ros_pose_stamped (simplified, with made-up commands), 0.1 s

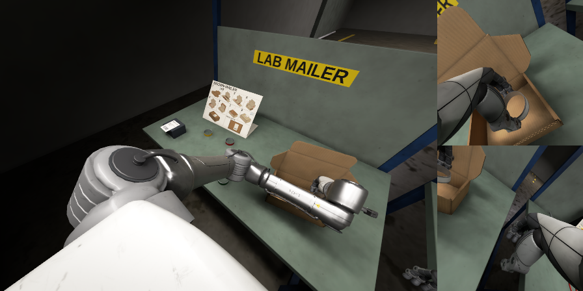R 488 -350 977, 0 0 -100, 100 -9 0, 50, tips 13 18 134, 25 84 136, 7 84 135, -11 84 131. L 610 -68 962, -1 1 -100, -96 -27 1, 53, tips 12 -8 134, 25 -78 136, 6 -76 135, -11 -70 131. Base. Camera 114 52 1566, 51 48 -72, 69 -73 0
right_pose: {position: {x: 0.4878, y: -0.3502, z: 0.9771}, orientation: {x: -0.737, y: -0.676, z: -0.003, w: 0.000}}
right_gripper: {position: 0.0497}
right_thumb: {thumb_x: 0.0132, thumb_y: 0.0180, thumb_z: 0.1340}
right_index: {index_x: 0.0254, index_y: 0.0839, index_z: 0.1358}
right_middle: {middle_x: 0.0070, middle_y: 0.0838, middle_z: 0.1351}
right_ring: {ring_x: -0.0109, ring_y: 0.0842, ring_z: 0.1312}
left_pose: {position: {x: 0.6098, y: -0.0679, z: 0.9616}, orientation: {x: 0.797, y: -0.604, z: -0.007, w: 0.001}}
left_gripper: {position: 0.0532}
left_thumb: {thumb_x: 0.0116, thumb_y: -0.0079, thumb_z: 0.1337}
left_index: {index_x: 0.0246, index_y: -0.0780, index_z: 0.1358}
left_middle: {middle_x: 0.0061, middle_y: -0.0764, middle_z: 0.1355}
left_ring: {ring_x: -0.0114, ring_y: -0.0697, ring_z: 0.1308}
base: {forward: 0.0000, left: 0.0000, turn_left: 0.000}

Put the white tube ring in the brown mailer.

right_pose: {position: {x: 0.4875, y: -0.3498, z: 0.9773}, orientation: {x: -0.737, y: -0.676, z: -0.002, w: 0.000}}
right_gripper: {position: 0.0502}
right_thumb: {thumb_x: 0.0129, thumb_y: 0.0183, thumb_z: 0.1340}
right_index: {index_x: 0.0251, index_y: 0.0835, index_z: 0.1351}
right_middle: {middle_x: 0.0070, middle_y: 0.0837, middle_z: 0.1352}
right_ring: {ring_x: -0.0109, ring_y: 0.0841, ring_z: 0.1312}
left_pose: {position: {x: 0.6154, y: -0.0749, z: 0.9610}, orientation: {x: 0.797, y: -0.604, z: 0.001, w: 0.001}}
left_gripper: {position: 0.0384}
left_thumb: {thumb_x: 0.0096, thumb_y: -0.0309, thumb_z: 0.1317}
left_index: {index_x: 0.0229, index_y: -0.0631, index_z: 0.1326}
left_middle: {middle_x: 0.0062, middle_y: -0.0694, middle_z: 0.1335}
